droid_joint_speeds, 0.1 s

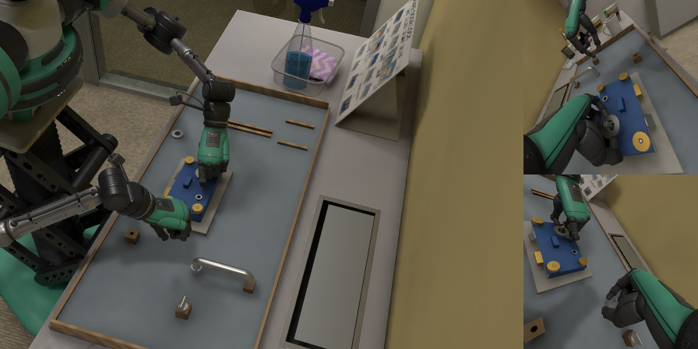R joints 15 50 -15 123 54 -69 -1, 452 -204 861, 0 0 -100, 81 58 1, 5, tips 15 32 125, 16 61 126, 6 44 74, -10 40 66, -21 39 60. L joints 41 35 -49 103 67 -67 -28, 442 33 802, -5 -1 -100, -27 96 0, 23, tips 17 -20 107, 17 -72 107, 6 -45 65, -10 -41 58, -22 -41 52. Torso joints 246. Base. Camera 766 -883 1838, -13 68 -72, 96 27 8

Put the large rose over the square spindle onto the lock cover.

[0.00, 0.00, 0.00, 0.00, 0.00, 0.00, 0.00, 0.94, 0.000, 0.000, 0.000, 0.000, 0.000, 0.000, 0.000, 0.000, 0.000, 0.000, 0.000, 0.000, 0.000, 0.000, 0.000, -0.01, 0.00, -0.01, -0.02, -0.01, 0.02, -0.02, 0.81, 0.000, 0.000, 0.000, 0.000, 0.000, 0.000, 0.000, 0.000, 0.000, 0.000, 0.000, 0.000, 0.000, 0.000, 0.000, 0.000, 0.000, 0.000, 0.00]
